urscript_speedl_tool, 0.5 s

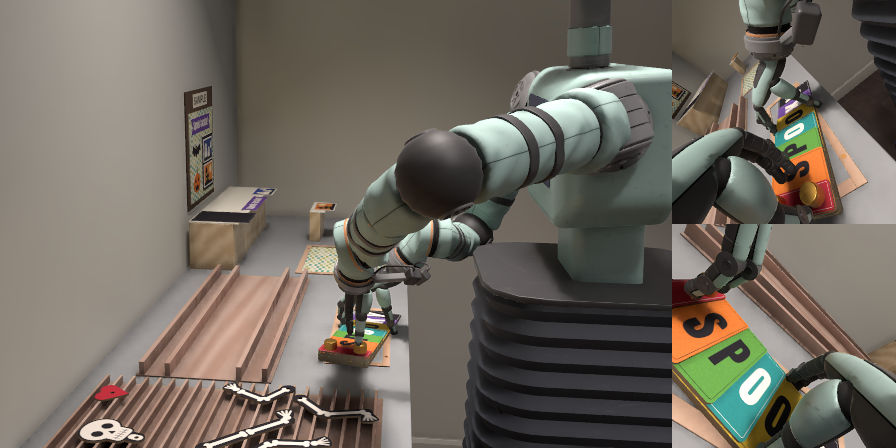R 68 497 1222, -2 100 0, -97 -2 25, 81, tips 12 -7 104, 17 87 105, 3 86 105. L 43 453 1087, 0 100 0, 13 0 -99, 31, tips 12 -17 104, 20 -61 106, 6 -61 105. Base. Camera 505, 1 25 97, 100 -2 0

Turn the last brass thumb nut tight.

speedl(in_tool([0.001, 0.000, 0.000, 0.00, 0.00, 0.00]), a=5) # right
rq_move(46) # right
set_thumb([0.000, 0.000, 0.000]) # right
set_index([0.001, -0.003, -0.001]) # right
set_middle([0.000, 0.000, 0.000]) # right
speedl(in_tool([0.012, 0.010, -0.002, 0.01, 0.00, -1.40]), a=5) # left
rq_move(157) # left
set_thumb([0.000, 0.000, 0.000]) # left
set_index([0.000, 0.000, 0.000]) # left
set_middle([0.000, 0.000, 0.000]) # left
set_base([0.000, 0.000, 0.000])
